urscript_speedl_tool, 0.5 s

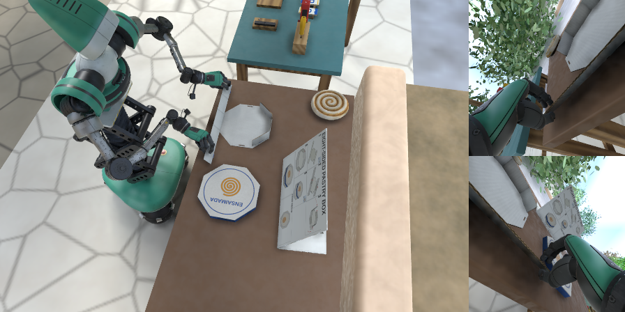R -190 1366 880, 25 84 -48, 91 -37 -18, 17, tips 15 30 124, 24 61 126, 6 63 125, -10 40 66, -21 39 59. L -116 1366 1266, 41 84 35, -91 37 18, 13, tips 15 -33 125, 23 -59 126, 6 -62 125, -10 -40 66, -22 -39 60. Base. Camera 1405, -4 85 53, 100 5 0

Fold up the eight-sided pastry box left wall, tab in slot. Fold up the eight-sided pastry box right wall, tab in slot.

speedl(in_tool([-0.001, 0.001, 0.011, 0.00, 0.00, 0.00]), a=5) # right
rq_move(255) # right
set_thumb([0.000, 0.014, 0.000]) # right
set_index([0.000, -0.017, -0.002]) # right
set_middle([0.000, -0.018, 0.000]) # right
set_ring([0.000, 0.000, 0.000]) # right
set_little([0.000, 0.000, 0.000]) # right
speedl(in_tool([0.001, 0.000, 0.009, 0.00, 0.00, 0.00]), a=5) # left
rq_move(254) # left
set_thumb([0.000, -0.005, -0.002]) # left
set_index([0.001, 0.004, -0.002]) # left
set_middle([0.000, 0.016, 0.000]) # left
set_ring([0.000, 0.000, 0.000]) # left
set_little([0.000, 0.000, 0.000]) # left
set_base([0.000, 0.000, 0.000])
